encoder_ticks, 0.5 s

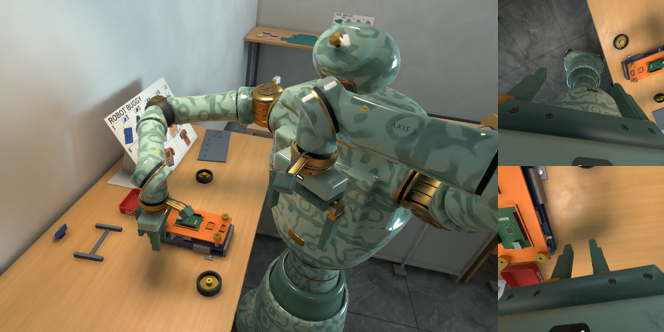R joints 86 46 -86 111 -135 107 76, 461 -202 100, 1 0 -100, 72 69 0, 28. L joints 142 33 -98 121 162 -104 117, 333 102 350, 0 0 -100, 0 -100 0, 110. Torso joints 294. Base. Camera 674 317 728, -57 -59 -57, -75 65 9
3027,2575,1074,3306,515,3268,2915,28,3666,2423,934,3428,3889,864,3379,110,294,0,0,2048

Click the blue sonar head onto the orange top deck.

3026,2575,1074,3305,515,3267,2915,28,3666,2423,934,3428,3889,865,3379,110,294,38,-4,2085
